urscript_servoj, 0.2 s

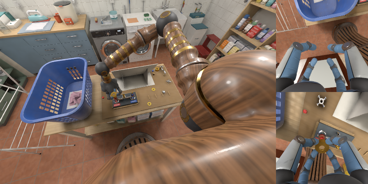R joints 27 97 -113 117 85 -66 -143, 542 -33 975, 0 0 -100, -61 -79 0, 44, tips 0 -29 178, 30 0 178, 1 35 178, -34 0 179. L joints 102 101 -65 131 115 -101 144, 385 480 1306, 0 0 -100, 34 -94 0, 60, tips 0 40 178, 40 0 178, 0 -40 179, -40 0 178. Torso joints 416. Base. Head -28 58. Camera 96 -29 1645, 46 -25 -85, -47 -88 0
servoj([0.4757, 1.6850, -1.9778, 2.0415, 1.4873, -1.1544, -2.4956]) # right
rq_move(197) # right
set_thumb([0.000, -0.029, 0.178]) # right
set_index([0.030, 0.000, 0.178]) # right
set_middle([0.001, 0.035, 0.178]) # right
set_ring([-0.034, 0.000, 0.179]) # right
servoj([1.7758, 1.7610, -1.1295, 2.2933, 2.0118, -1.7577, 2.5194]) # left
rq_move(177) # left
set_thumb([0.000, 0.040, 0.178]) # left
set_index([0.040, 0.000, 0.178]) # left
set_middle([0.000, -0.040, 0.179]) # left
set_ring([-0.040, 0.000, 0.178]) # left
set_torso([0.416])
set_base([0.000, 0.000, 0.0000])
set_head([-0.4889, 1.0164])

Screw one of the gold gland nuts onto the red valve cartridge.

servoj([0.4648, 1.6749, -2.0053, 2.0287, 1.4696, -1.1334, -2.4920]) # right
rq_move(217) # right
set_thumb([0.000, -0.019, 0.174]) # right
set_index([0.015, 0.003, 0.172]) # right
set_middle([-0.001, 0.017, 0.170]) # right
set_ring([-0.015, 0.003, 0.170]) # right
servoj([1.7755, 1.7617, -1.1286, 2.2927, 2.0129, -1.7581, 2.5195]) # left
set_index([0.040, 0.000, 0.179]) # left
set_middle([0.000, -0.040, 0.178]) # left
set_ring([-0.040, 0.000, 0.179]) # left
